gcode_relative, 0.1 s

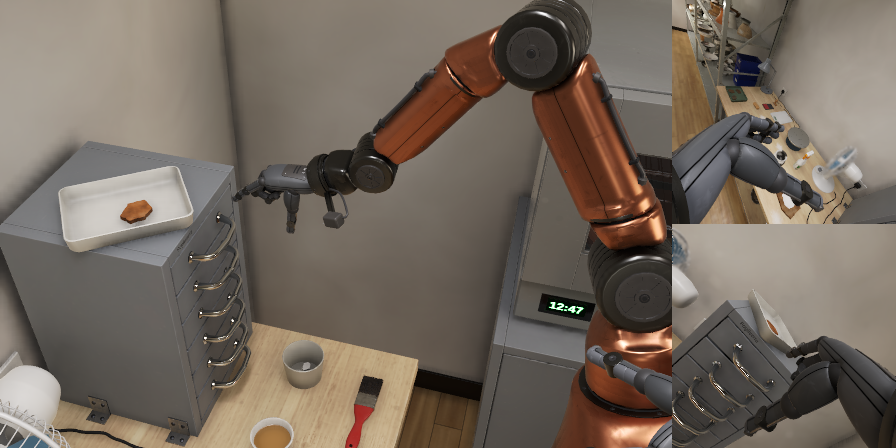R 362 -615 98, 31 -31 -90, 64 -63 44, 61, tips 13 -11 103, 13 89 103, 5 36 62, -9 34 55. L 378 38 370, 36 -86 -36, -85 -47 26, 81, tips 13 10 103, 18 -89 104, 3 -89 105, -11 -90 102. Camera 688 247 817, -36 -69 -63, -88 47 -1

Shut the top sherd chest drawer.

M2
